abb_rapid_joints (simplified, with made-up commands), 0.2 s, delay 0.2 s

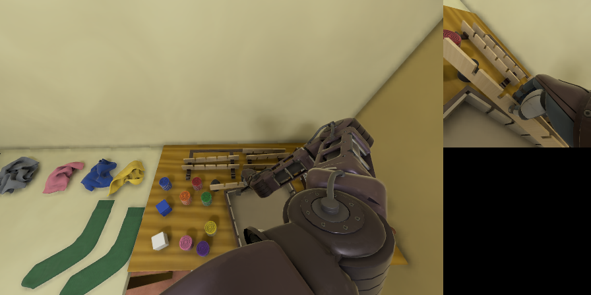R joints 59 70 -124 123 -6 -64 123, 320 -293 941, 0 0 -100, 93 -37 0, 1, tips 13 32 104, 19 46 105, 5 46 105, -8 35 48, -18 35 43. Torso joints 867. Base. Camera 115 -43 1587, 54 -32 -78, -52 -85 0
MoveAbsJ [59.2,70.4,-124.0,123.4,-6.0,-64.3,122.9], v10, fine, tool0;
g_MoveTo 1.1;
Set_thumb [12.8,32.1,104.5];
Set_index [19.3,46.2,105.4];
Set_middle [5.0,45.5,105.2];
Set_ring [-8.2,34.9,47.7];
Set_little [-18.2,34.8,43.1];
Set_torso [866.8];
Set_base [0.0,0.0,0.0];

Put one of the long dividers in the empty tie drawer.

MoveAbsJ [50.7,83.1,-127.4,125.1,-24.9,-56.6,127.6], v300, fine, tool0;
g_MoveTo 0.0;
Set_thumb [13.9,46.4,99.4];
Set_index [18.0,39.1,102.7];
Set_middle [4.4,38.2,102.0];
Set_ring [-9.0,35.6,47.0];
Set_little [-18.1,34.8,42.4];
Set_base [-0.2,0.1,0.0];
